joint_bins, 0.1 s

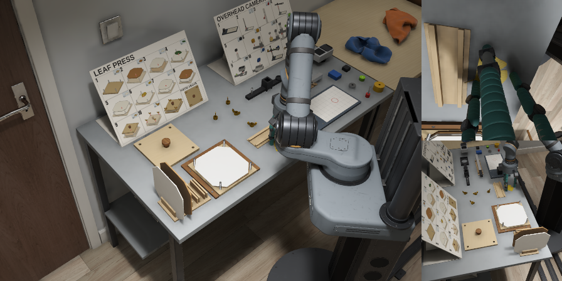R joints 11 80 39 133 -5 10 -8, 210 -300 814, -1 1 -100, -99 -14 0, 65. Torso joints 756. Base. Camera 376 953 2057, 6 -70 -71, -100 -9 1

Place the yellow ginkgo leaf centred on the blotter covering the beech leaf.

128 127 124 128 128 132 127 129 128 128 128 128
